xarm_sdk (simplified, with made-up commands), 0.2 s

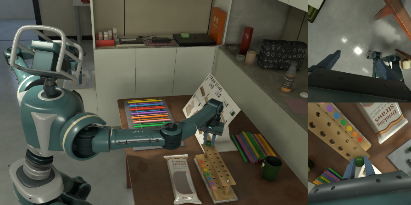R 603 -393 885, 2 0 -100, -46 89 -1, 25. L 353 441 972, 0 0 -100, 0 -100 0, 110. Base. Camera -355 -1002 1766, 59 62 -52, 74 -67 4
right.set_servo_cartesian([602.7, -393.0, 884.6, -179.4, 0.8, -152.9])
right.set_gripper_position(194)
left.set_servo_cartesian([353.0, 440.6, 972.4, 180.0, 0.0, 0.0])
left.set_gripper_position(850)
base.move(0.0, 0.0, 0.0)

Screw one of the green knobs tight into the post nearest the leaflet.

right.set_servo_cartesian([602.7, -392.0, 884.1, -179.9, 1.0, -173.0])
right.set_gripper_position(146)
left.set_servo_cartesian([353.0, 440.5, 972.4, 180.0, 0.0, 0.0])
base.move(0.2, 0.0, 0.0)
